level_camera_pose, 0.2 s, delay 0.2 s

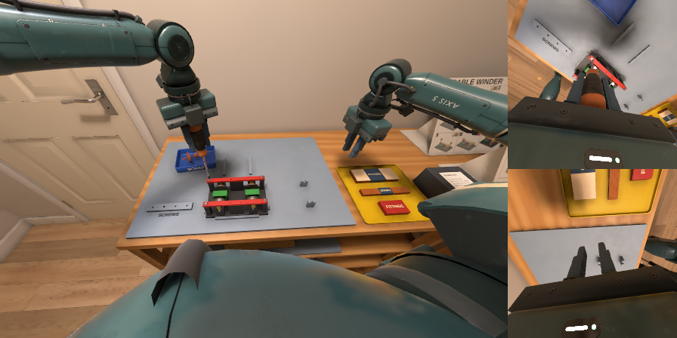R 297 341 397, 1 100 0, 23 -1 -97, 23. L -140 273 344, 0 100 -1, 84 0 54, 29. Base. Head -18 47. Camera 498, 0 73 68, 100 0 0
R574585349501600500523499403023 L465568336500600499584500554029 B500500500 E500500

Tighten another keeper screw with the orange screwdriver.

L465569336500600500519500598000 E501500
